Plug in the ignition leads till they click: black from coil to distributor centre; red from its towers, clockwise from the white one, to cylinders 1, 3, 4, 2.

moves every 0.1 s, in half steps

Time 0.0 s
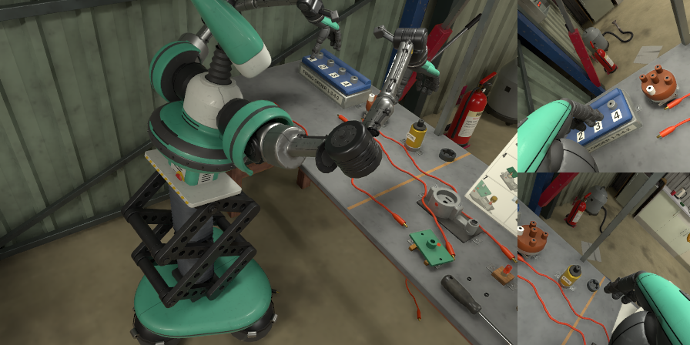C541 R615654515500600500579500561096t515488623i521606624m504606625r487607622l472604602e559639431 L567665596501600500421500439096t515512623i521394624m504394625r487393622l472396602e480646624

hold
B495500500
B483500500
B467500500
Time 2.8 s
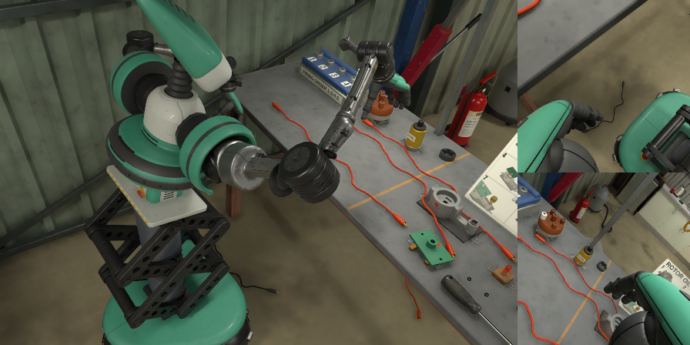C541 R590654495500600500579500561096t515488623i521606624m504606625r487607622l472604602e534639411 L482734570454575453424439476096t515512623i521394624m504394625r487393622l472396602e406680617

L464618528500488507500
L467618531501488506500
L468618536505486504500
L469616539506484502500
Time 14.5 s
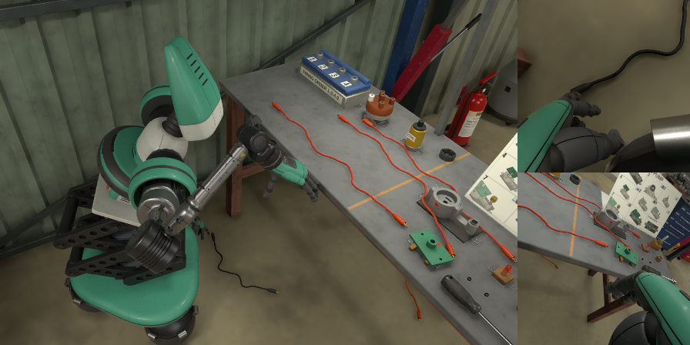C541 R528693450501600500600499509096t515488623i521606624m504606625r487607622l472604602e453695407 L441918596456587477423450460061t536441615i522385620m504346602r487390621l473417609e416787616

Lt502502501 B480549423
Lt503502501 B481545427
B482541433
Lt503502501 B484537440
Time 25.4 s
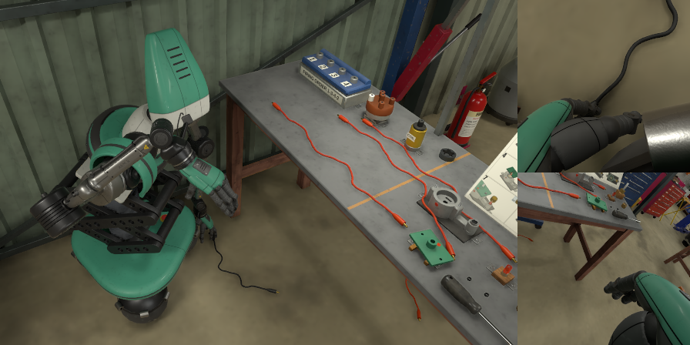C541 R482693442501600500597500475096t515488623i521606624m504606625r487607622l472604602e392695430 L449929609452588496413452492055t572444603i522386621m502362616r487391622l473417609e454792619

Lt500499499i498503502r501494498
Lt500498499r501495497
Li501496498r501497498
Lt500499499i502496499r501497498
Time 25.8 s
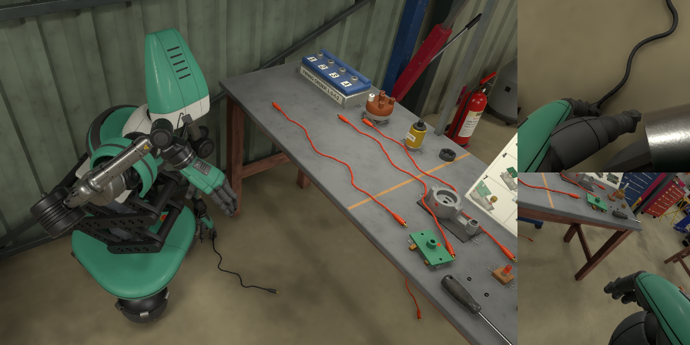C541 R482693442501600500597500475096t515488623i521606624m504606625r487607622l472604602e392695430 L449929609452588496413452492052t572442602i522388622m503362616r488390621l473417609e454792619

Lt501500499i502497499r500496498
Lt501500499i502495498r499495498
Lt500499499i502492496r498494498
Lt500499499i501492496r497495498
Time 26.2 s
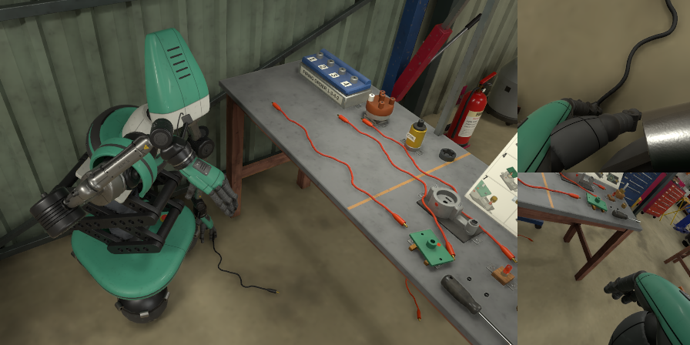C541 R482693442501600500597500475096t515488623i521606624m504606625r487607622l472604602e392695430 L449929609452588495413452492053t573441601i524386621m503361616r487390620l473417609e454792619

Lt501499499i499492496r497496499
Li497492495r498497500
Li496492495r500499500
Lt501501500i495493496r502498500
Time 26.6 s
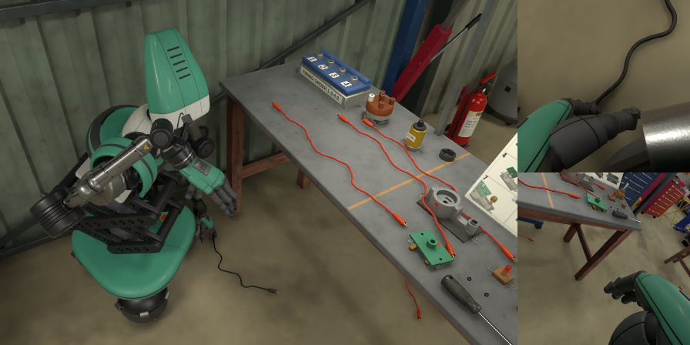C541 R482693442501600500597500475096t515488623i521606624m504606625r487607622l472604602e392695430 L449929609452588495413452492053t574441600i523385620m502361615r485390621l473417609e454792619

Lt502501500i495494497r503498499
Lr504498499
Lt501500499i498494496
Lt501501499i500498499r502497498
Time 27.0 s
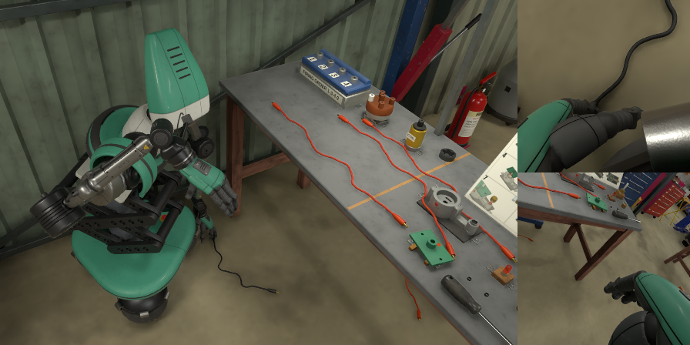C541 R482693442501600500597500475096t515488623i521606624m504606625r487607622l472604602e392695430 L449929609452588495413452493054t576442600i521385620m501361615r489390621l473417609e454792619

L502498501t501500499i501503502r499497498
L503486502t500499499i503504502r497496498
L505472504i504504502r495496499e528478543
L510460503500502500500i503500500r495497500e530470557
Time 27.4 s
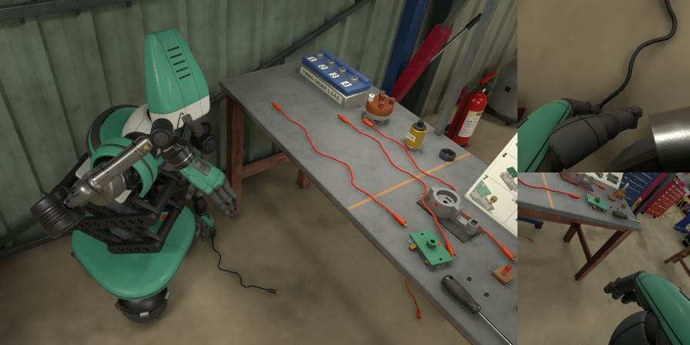C541 R482693442501600500597500475096t515488623i521606624m504606625r487607622l472604602e392695430 L450925609452588496413452492048t576441599i524390623m503365618r486388620l473417609e458789623

L516452499500504497500t500499499i500498499m501505503r496500501e533466559
L522442497500504497500i498496498m501505503r498501501
L526430492500506497500t500499499m501505503r502502501
L537414487499508494500t500499499r504501500
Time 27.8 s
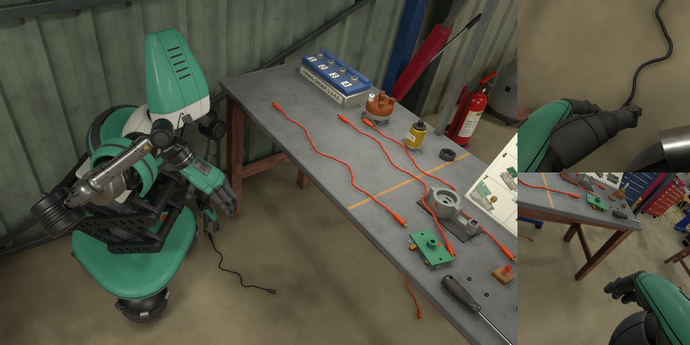C541 R482693442500600500597500475096t515488623i521606624m504606625r487607622l472604602e392695430 L455912608454589498411454496046t576440597i523386621m504370621r485389621l473417609e466781636

L544404480499510494500t501500499i499498499e552434551
L549400477499510494500e550432544
L549402474499510494500e539434541
L500500500500500500500t501500500i500499500
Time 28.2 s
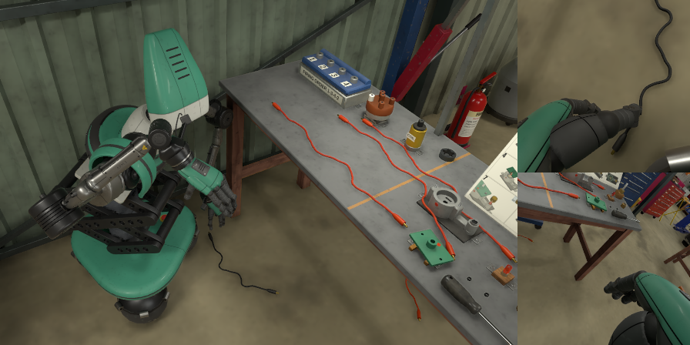C541 R481692442501600500597499475096t515488623i521606624m504606625r487607622l472604602e392695429 L461899605457590499410457500047t577440597i522385620m504371622r487389620l473417609e474771643

Lt501500500
Lt501500500i500498499
L497500498t501500500
hold
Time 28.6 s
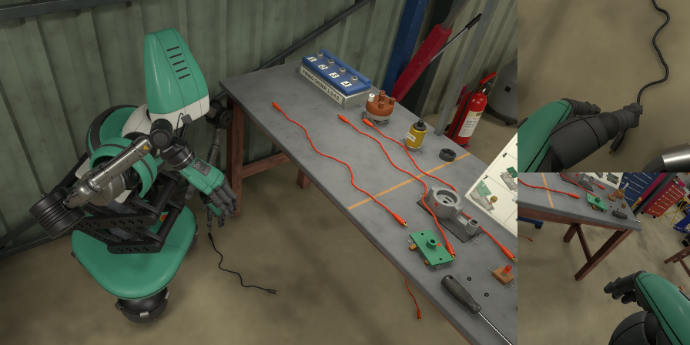C541 R482693442501600500597500475096t515488623i521606624m504606625r487607622l472604602e392695430 L461899604457590499410457501047t578440597i522384620m504371622r487389620l473417609e474771643

L498500499t501501500
B497497500
Lt501500500 B490489500
B482481501
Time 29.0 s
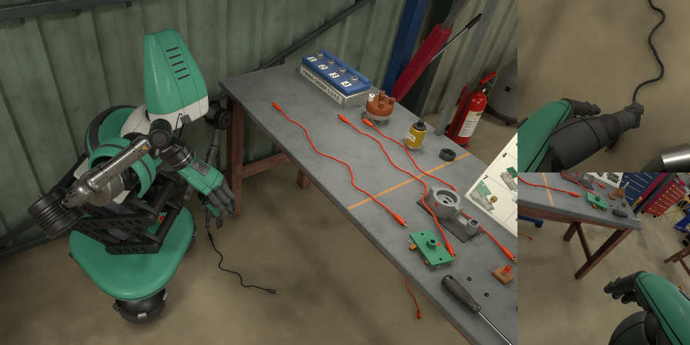C541 R480693441500600500597500475096t515488623i521606624m504606625r487607622l472604602e390695428 L457899602457590499410457501048t580440597i522384620m504371622r487389620l473417609e472771642

B480479500
B486485500
hold
hold
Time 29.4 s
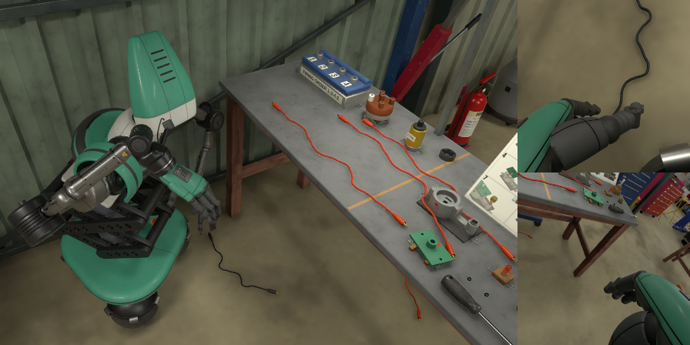C541 R472693436501600500597499475096t515488623i521606624m504606625r487607622l472604602e383695424 L451899598457590499410457501047t580440597i522384620m504371622r487389620l473417609e464771637

hold
hold
hold
hold
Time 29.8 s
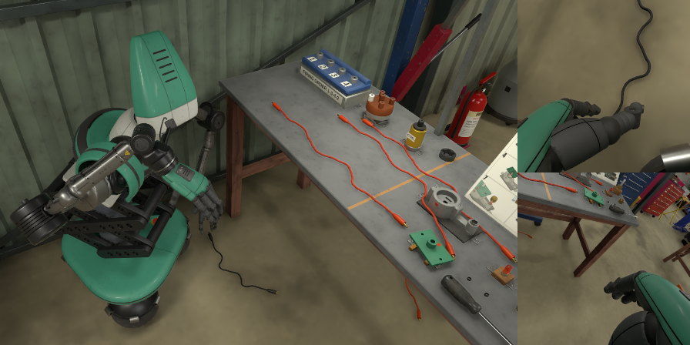C541 R473693436501600500597499475096t515488623i521606624m504606625r487607622l472604602e384695424 L452899599457590499410457501047t580440597i522384620m504371622r487389620l473417609e465771638

hold
hold
hold
Lt500499499i499506503m499497497r500504501
Lt504506500i499507503m500492495
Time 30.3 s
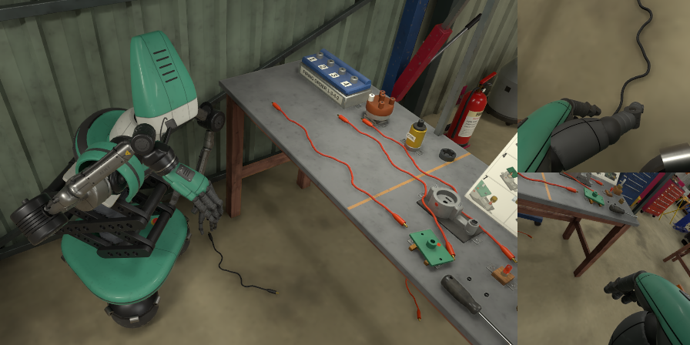C541 R473693436501600500597500475096t515488623i521606624m504606625r487607622l472604602e384695424 L452899599457590499410457501046t580439596i522387621m504369620r487391621l473417609e465771638

Li499506503m500492495
Lt503507500i500505502m500492494
Lt503507500m500493494
Lt503507500i500502501m500492494
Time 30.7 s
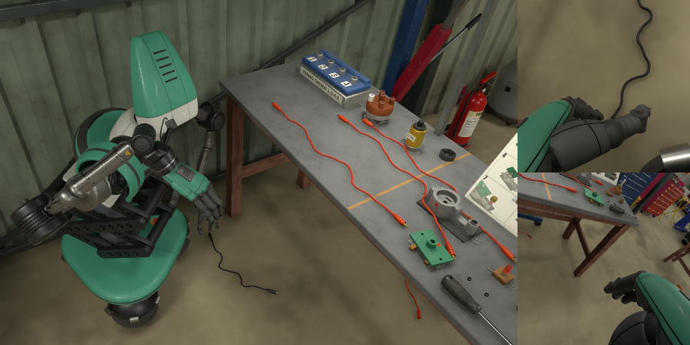C541 R473693436501600500597500475096t515488623i521606624m504606625r487607622l472604602e384695424 L452899599457590499410457501057t584449596i521395624m504358613r487393621l473417609e465771638

Lm500494495
Lt501503501m500496497
Lt500501501
Lt500501501
Lt500501501
Lt500501501
L500504500t500501501
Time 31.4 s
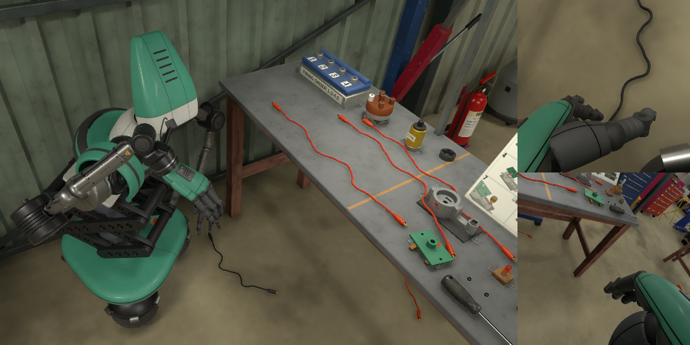C541 R473693436501600500597500475096t515488623i521606624m504606625r487607622l472604602e384695424 L452899599457590499410457501065t586453598i521394624m504353609r487393621l473417609e465771638

L496524502500492500500t500501500
L491546508500484497500t500501500
L484562515498476496500
L479568519498470496500t499500500
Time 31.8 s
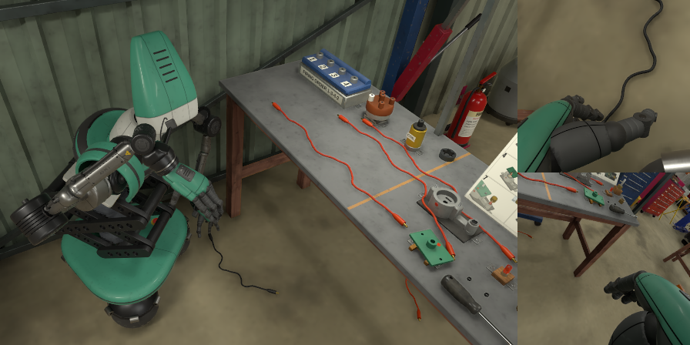C541 R473693436501600500597500475096t515488623i521606624m504606625r487607622l472604602e384695424 L450908600458591494410458491066t586455598i521394624m504353609r487393621l473417609e460777634

L479568519499468494500
L483564517499470494500t499499500
L487556511501476496500t499499500e441542459
L494544505500482497500e447534461
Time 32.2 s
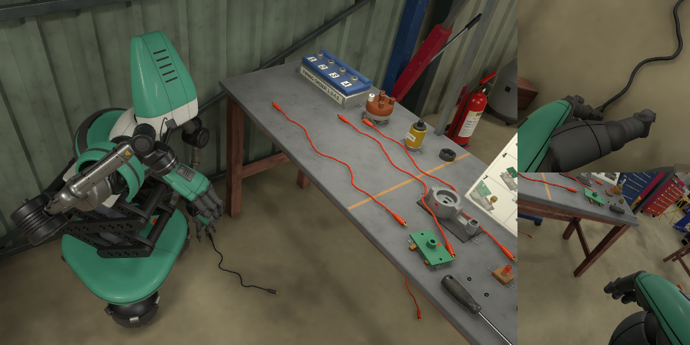C541 R473693436501600500597500475096t515488623i521606624m504606625r487607622l472604602e384695424 L446922603463592485413460473065t585454598i521394624m504353609r487393621l473417609e447787626

L496526505501490498500
hold
hold
hold
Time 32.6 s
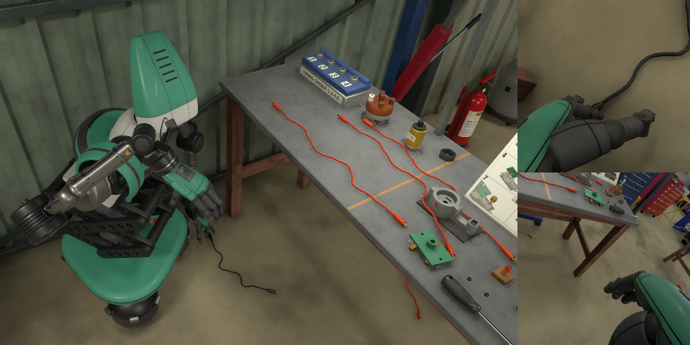C541 R473693436501600500597500475096t515488623i521606624m504606625r487607622l472604602e384695424 L446925604464592484414460468065t584453598i521394624m504353609r487393621l473417609e443789623

L506510502498500499500
L509520504496500499500
L506524505t500501501
L503520502
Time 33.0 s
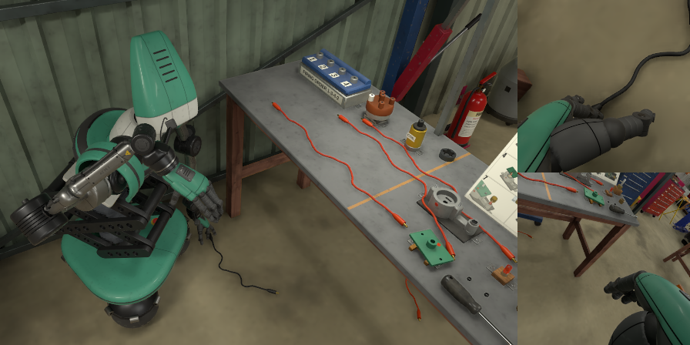C541 R473693436500600500597500475096t515488623i521606624m504606625r487607622l472604602e384695424 L447928604464591482414460469065t584454598i521394624m504353609r487393621l473417609e440792617

L500514500t501501501
L499510502t501502500e479510472
L500508500t502503500e479508475
L498506499t502504500
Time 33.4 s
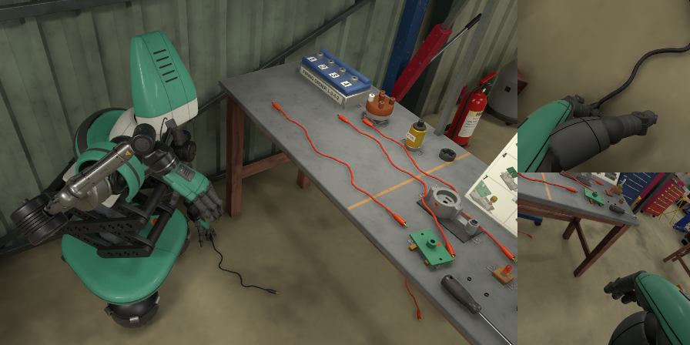C541 R473693436500600500597500475096t515488623i521606624m504606625r487607622l472604602e384695424 L447931604464592482414460469068t586456599i521394624m504353609r487393621l473417609e436794611

Lt502504500
Lt503505500
L502500501t502505500
Lt502505500
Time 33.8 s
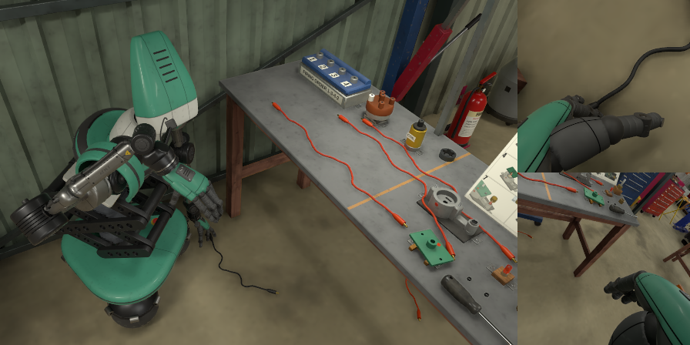C541 R473693437501600500597500475096t515488623i521606624m504606625r487607622l472604602e384695424 L447932604464592482414460469073t589462599i521394624m504353609r487393621l473417609e435794609

Lt502504500
L500500500502500501500
L501502498506500502500t501502501
L502502497510500503500m500500499
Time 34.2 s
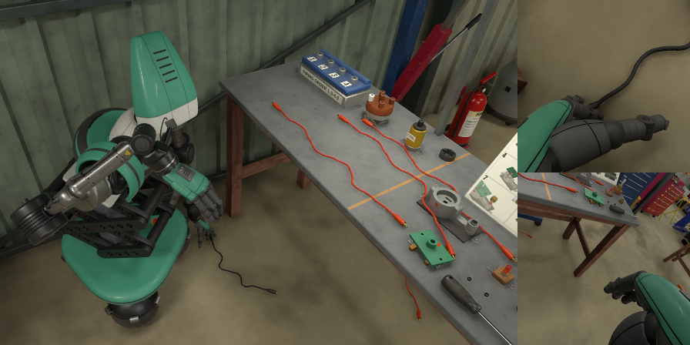C541 R473693437501600500597500475096t515488623i521606624m504606625r487607622l472604602e384695424 L447932604464592484414460468077t591466600i521394624m504353609r487393621l473417609e435795607

L502502497508500503500m500498498
L500500497t500501500m500498497
Lt499502501
Lt499501501m500500499
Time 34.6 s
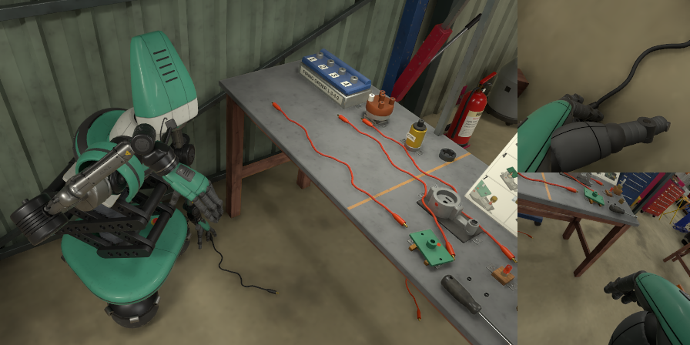C541 R473693436501600500597500475096t515488623i521606624m504606625r487607622l472604602e384695424 L447932604462592487414460467079t591467600i521394624m504352606r487393621l473417609e436795607

Lt499500501i501495498m500501501r499492497
Li501496499m500501502r499491497
Lt499500501i501496498m500501502r499491497
Lt499500501i501496498r499492496
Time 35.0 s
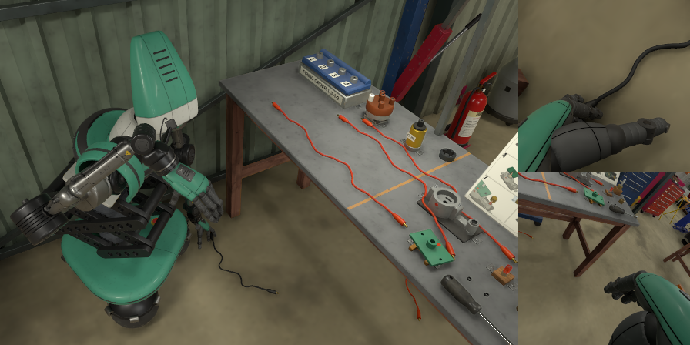C541 R473693436501600500597500475096t515488623i521606624m504606625r487607622l472604602e384695424 L447932604462592487414460467081t589468602i522391623m504352608r486384619l473417609e436795607

Lt499500501i500496498m500501501r499493497
Lt499501501i500496498m500502501r500495498
Lt499501501m500503502r500496498
Lt499501501m500504503r501496498
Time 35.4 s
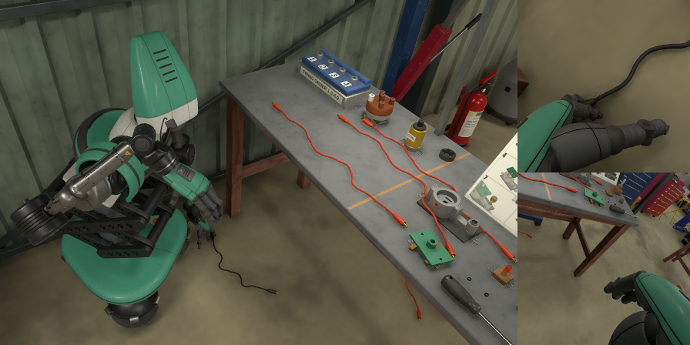C541 R473693436501600500597500475096t515488623i521606624m504606625r487607622l472604602e384695424 L447932604462592487414460467081t588468603i522392623m504353607r486379616l473417609e436795607

Lt499501501m500504504r501495497
Lt499500501m499503503r501495497
Lt499500501r501495496
Lt498501501m498503503
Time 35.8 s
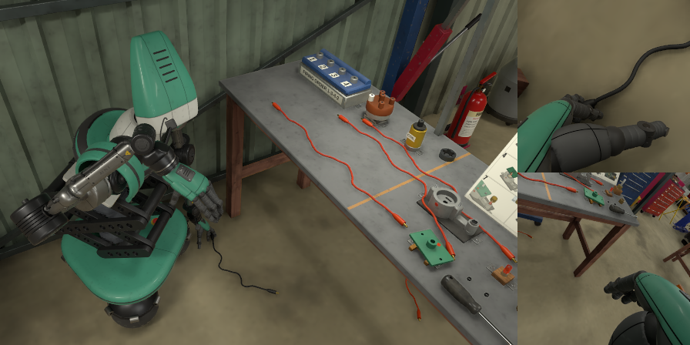C541 R473693436501600500597500475096t515488623i521606624m504606625r487607622l472604602e384695424 L447932604462592487414460467081t587469604i522392623m505353608r486378615l473417609e436795607

Lt498501501m497503503
Lt499501501r502496498
Lt499499501m496504504r502499500
Lr502501502
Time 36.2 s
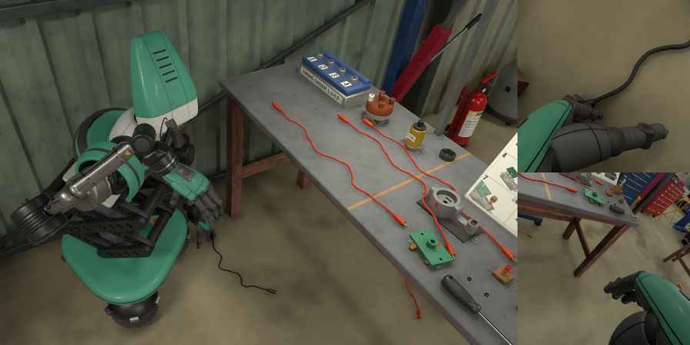C541 R473693436501600500597500475096t515488623i521606624m504606625r487607622l472604602e384695424 L447932604463592487414460467083t585470606i522392623m504352608r486378615l473417609e436795607

Lt499500500r502502502
Lt499501500m498505504r500501501
Lt499500501m499504503r499499499
Lt499498501m501502502r497497497
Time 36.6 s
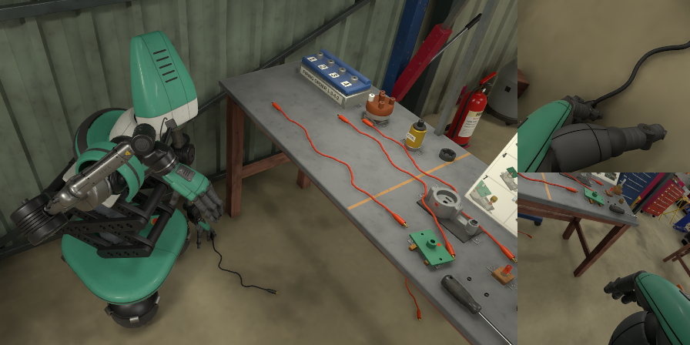C541 R473693436501600500597500475096t515488623i521606624m504606625r487607622l472604602e384695424 L447932604463592487414461467082t584470606i522392623m503354609r487380617l473417609e436795607

Lt499499501m502502501r497497497
Lt499501501m503501501r497495497
Lm502501500r498494497
L500500500r500496498
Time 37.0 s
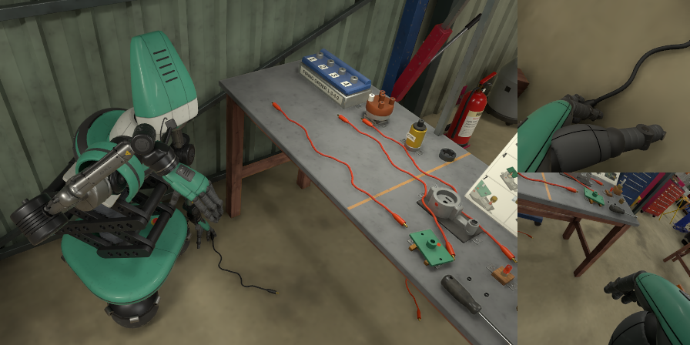C541 R473693436501600500597500475096t515488623i521606624m504606625r487607622l472604602e384695424 L447932604463592487414460467082t582469608i522392623m505353608r484377615l473417609e436795607

Lm500502502r503498499
Lm499503503r505499500
Lt499500501m497503504r506501501
Lm496503504r505501501
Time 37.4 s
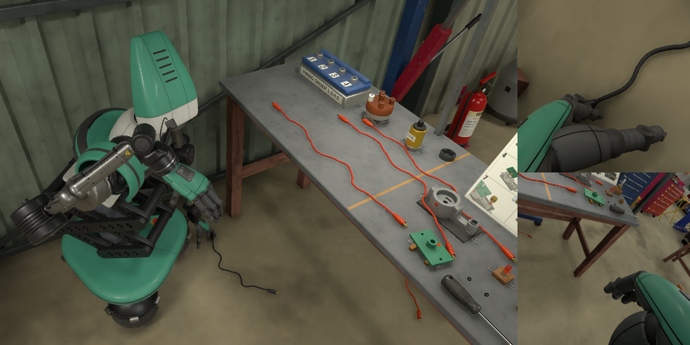C541 R473693436501600500597500475096t515488623i521606624m504606625r487607622l472604602e384695424 L447932604463592487414460467082t582470608i522392623m505353608r487378616l473417609e436795606

Lt499501501m495503503
L499498502496500499500t498501502m495504503r499499500
L496496505491500498500t498502502m496501500r495497498
Lt497502502m498499498r494497498
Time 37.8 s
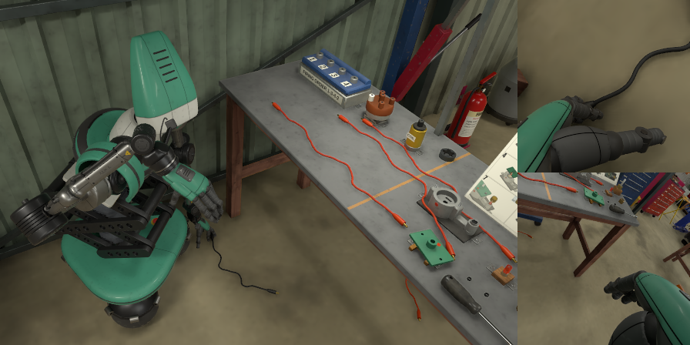C541 R473693436500600500597500475096t515488623i521606624m504606625r487607622l472604602e384695424 L447932604463592484414460468084t580471610i522392623m501353609r488380617l473417609e436794609

Lt494503504m502499499r494497498
L501500498498500499500m506500500r495497497
Lt496501502m507502501r498497497
Lt496501503m504502502r503498498
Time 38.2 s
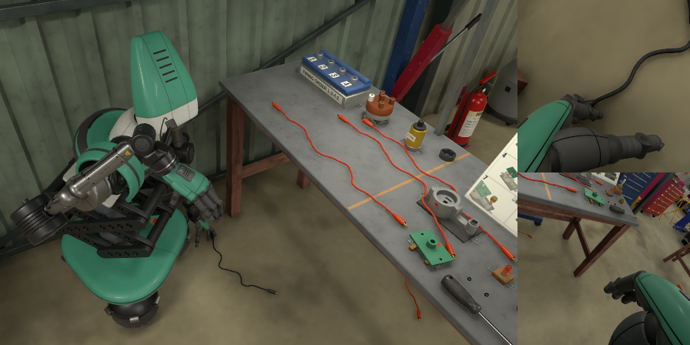C541 R473693436501600500597500475096t515488623i521606624m504606625r487607622l472604602e384695424 L447932604464592483414460469087t574474614i522392623m506352607r481377614l473417609e435794608

Lm501502502r506499500
Lt496500502m497503504r506502502
Lt494502503m494503504r506503502
Lt495502502m493503503r505503502
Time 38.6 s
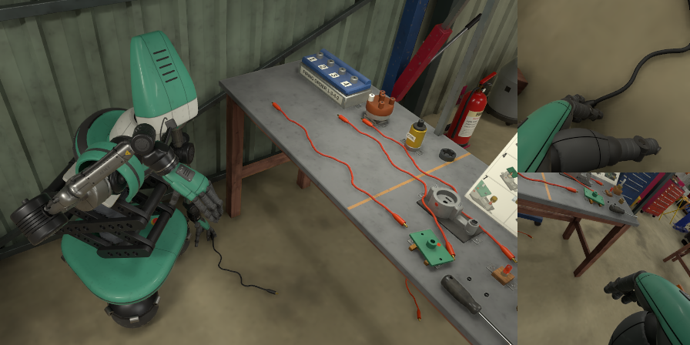C541 R473693436501600500597500475096t515488623i521606624m504606625r487607622l472604602e384695424 L447932604464592483414461469087t569475617i522392623m505353609r488379616l473417609e435794608

Lt497501501m493503502r501502502
Lt497499501m496500498r497500501
Lt499498501m499498497r494496499
Lt499497500m504498497r494495497
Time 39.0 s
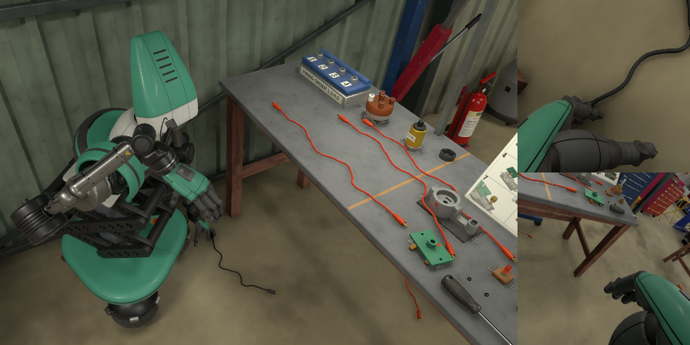C541 R473693436500600500597500475096t515488623i521606624m504606625r487607622l472604602e384695424 L447932604464592483414461469088t564475619i522392623m500353607r487380618l474417609e435794608

Lt497499501m507499499r494497498
Lt492500503m506501501r496497497l499500500
Lt488498504m501501502r501498498
Lt489498503r504500500
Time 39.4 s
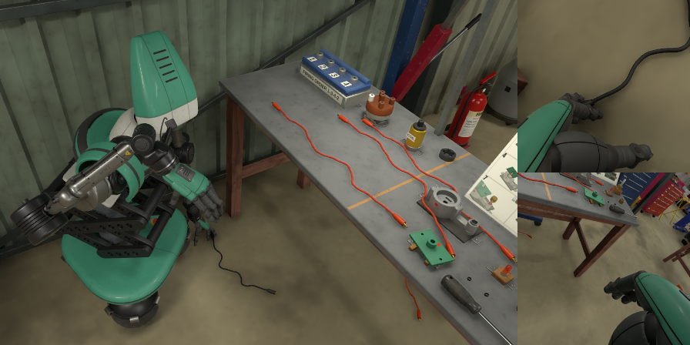C541 R473693436501600500597500475096t515488623i521606624m504606625r487607622l472604602e384695424 L447932604464592483414460469087t556473622i522392623m506352606r482377615l474417609e435794608

Lt495499501m497503503r506502501l501500500
Lt496500501m496504504r506502501l501500500
Lt492498501m495504504r506502501l500500501
Lt488497502r503500500l499500500
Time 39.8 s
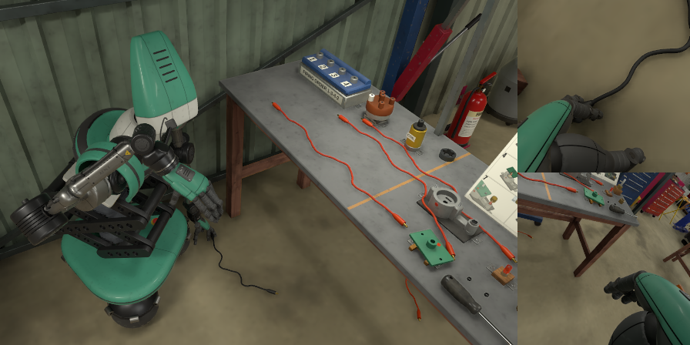C541 R473693436501600500597500475096t515488623i521606624m504606625r487607622l472604602e384695424 L447932604464592483414461469084t548471624i522392623m503353608r489380616l473417609e435794608

Lt487496502m498503503r499498499
Lt487495501m500503503r494496498
Lt487495500m502503502r497496498
Lt488495499m504501500r500495497
